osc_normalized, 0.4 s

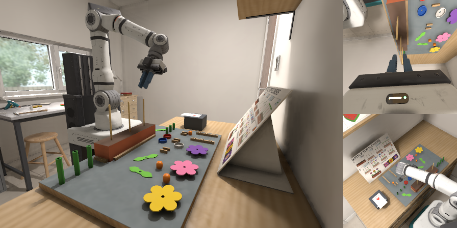R 363 -89 259, -10 -54 -83, 99 -8 -6, 16. Camera 748 -665 281, -39 90 -21, 91 40 2

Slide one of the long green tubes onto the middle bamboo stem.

[-0.016, -0.559, 0.034, 0.239, 0.024, 0.223, 0.53]
